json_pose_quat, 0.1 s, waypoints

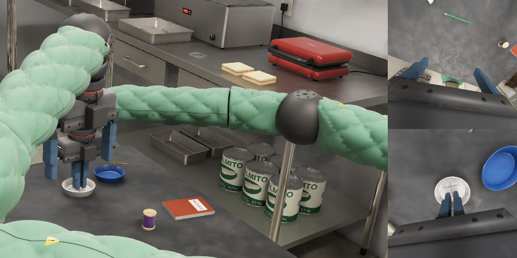R 1064 -51 26, -1 0 -100, -17 -99 0, 7. L 772 204 266, 0 0 -100, 0 -100 0, 110. Camera 70 817 709, 57 -74 -37, -76 -64 11
{"right": {"position": [1.064, -0.051, 0.026], "rotation": [0.001, 0.996, -0.084, -0.003], "gripper": 0.007}, "left": {"position": [0.772, 0.204, 0.266], "rotation": [0.000, -1.000, -0.001, 0.001], "gripper": 0.110}}

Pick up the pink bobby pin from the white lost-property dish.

{"right": {"position": [1.064, -0.051, 0.016], "rotation": [0.001, 0.996, -0.084, -0.001], "gripper": 0.008}, "left": {"position": [0.772, 0.205, 0.266], "rotation": [0.001, -1.000, -0.001, 0.001]}}
